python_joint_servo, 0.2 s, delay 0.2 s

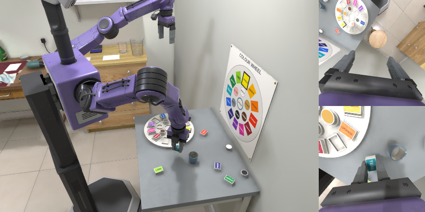R joints 149 51 -8 123 91 43 -7, 373 -377 71, 0 0 -100, 52 -85 0, 27. L joints 123 -12 61 19 9 -142 86, 587 22 468, 0 0 -100, 0 100 0, 94. Torso joints 838. Base. Camera -88 -954 864, 43 69 -59, 84 -55 -3
right.servo_j([2.594, 0.889, -0.133, 2.144, 1.581, 0.748, -0.119])
right.gripper.move(0.027)
left.servo_j([2.148, -0.209, 1.071, 0.337, 0.151, -2.470, 1.496])
left.gripper.move(0.094)
torso.move(0.838)
base.move(0.000, 0.000, 0.000)

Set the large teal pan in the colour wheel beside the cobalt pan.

right.servo_j([2.467, 0.834, 0.034, 2.119, 1.589, 0.762, 0.346])
right.gripper.move(0.024)
left.servo_j([2.148, -0.209, 1.071, 0.337, 0.152, -2.471, 1.497])
